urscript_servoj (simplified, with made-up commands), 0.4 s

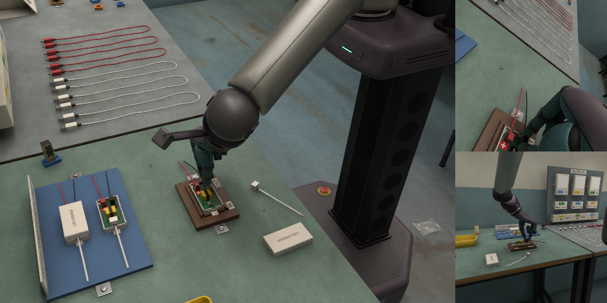R joints -55 66 -35 79 2 64 124, 515 182 48, 0 0 -100, -5 -100 0, 1, tips 14 34 125, 16 55 126, 6 44 69, -10 41 61, -22 40 55. Torso joints 730. Base. Camera 720 787 615, -30 -72 -63, -92 39 0
servoj([-0.9589, 1.1548, -0.6068, 1.3723, 0.0424, 1.1124, 2.1633])
rq_move(253)
set_thumb([0.014, 0.034, 0.125])
set_index([0.016, 0.055, 0.126])
set_middle([0.006, 0.044, 0.069])
set_ring([-0.010, 0.041, 0.061])
set_little([-0.022, 0.040, 0.055])
set_torso([0.730])
set_base([0.000, 0.000, 0.0000])

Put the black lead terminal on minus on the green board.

servoj([-0.9542, 1.1731, -0.6018, 1.3675, 0.0479, 1.1011, 2.1698])
rq_move(255)
set_thumb([0.015, 0.040, 0.123])
set_index([0.017, 0.048, 0.124])
set_little([-0.021, 0.040, 0.055])
